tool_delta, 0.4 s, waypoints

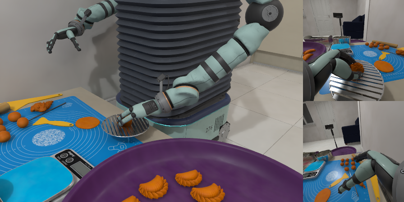R -313 208 890, 27 59 -76, -93 -5 -36, 81, tips 13 -10 103, 18 89 104, 3 90 105. L -71 364 652, -64 67 37, 60 15 78, 24, tips 15 -22 105, 18 -60 106, 4 -58 106. Camera 424, 1 42 91, 100 -3 0

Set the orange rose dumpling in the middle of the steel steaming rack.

R500500500500500500500 L501501497501500500512t497510499i500495499m500491499
